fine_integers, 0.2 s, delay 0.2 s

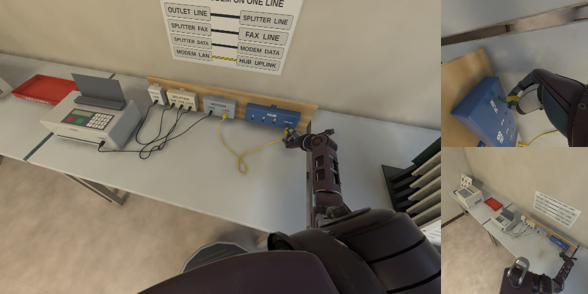R 500 -459 58, 99 8 -7, -8 1 -100, 0, tips 9 29 104, 16 45 106, 6 38 53, -8 36 47, -18 35 43. Base. Head -19 55. Camera 119 -26 655, 54 -18 -82, -32 -95 0
49973,-45945,5812,-12926,12079,-11024,0,918,2940,10424,1570,4534,10574,568,3795,5254,-812,3631,4698,-1804,3486,4305,0,0,0,-3268,9636

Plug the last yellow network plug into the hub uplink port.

48903,-45258,5816,-12909,12071,-11027,0,1315,3689,10222,1505,3788,10275,568,3745,5404,-812,3531,4797,-1854,3482,4348,-11,1,-3,-3268,9637
